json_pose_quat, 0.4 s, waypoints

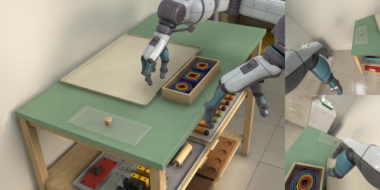R 767 20 97, -1 0 -100, 58 82 0, 26, tips 21 26 153, 22 90 155, 8 54 93. L 468 442 257, 0 0 -100, -94 -35 0, 119, tips 22 14 152, 30 -130 154, 6 -130 154. Base. Camera 492 1254 843, 22 -81 -54, -97 -22 -6
{"right": {"position": [0.767, 0.020, 0.097], "rotation": [0.004, -0.302, -0.953, 0.000], "gripper": 0.026, "thumb": [0.021, 0.026, 0.153], "index": [0.022, 0.090, 0.155], "middle": [0.008, 0.054, 0.093]}, "left": {"position": [0.468, 0.442, 0.257], "rotation": [0.001, -0.821, 0.570, 0.000], "gripper": 0.119, "thumb": [0.022, 0.014, 0.152], "index": [0.030, -0.130, 0.154], "middle": [0.006, -0.130, 0.154]}, "base": [0.000, 0.000, 0.000]}

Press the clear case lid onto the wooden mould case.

{"right": {"position": [0.855, 0.143, 0.089], "rotation": [-0.003, -0.132, -0.991, -0.001], "index": [0.022, 0.090, 0.154], "middle": [0.008, 0.055, 0.093]}, "left": {"rotation": [0.000, -0.821, 0.571, -0.001]}}
